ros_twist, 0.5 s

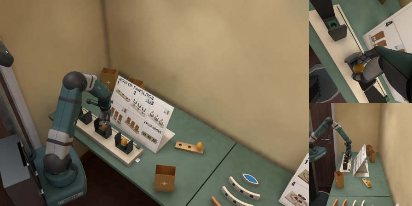R 363 311 89, -46 -40 -80, 60 52 -60, 38, tips 16 22 124, 25 76 126, 6 75 125. Base. Camera 42 -846 1451, 35 61 -70, 88 -48 2

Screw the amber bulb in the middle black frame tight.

twist: {linear: {x: 0.000, y: -0.001, z: 0.001}, angular: {x: 0.00, y: 0.00, z: -0.36}}
gripper: {position: 0.018}
thumb: {thumb_x: -0.001, thumb_y: 0.024, thumb_z: -0.003}
index: {index_x: -0.003, index_y: -0.014, index_z: -0.001}
middle: {middle_x: 0.000, middle_y: -0.012, middle_z: -0.002}
cmd_vel: {linear: {x: 0.000, y: 0.000}, angular: {z: 0.000}}
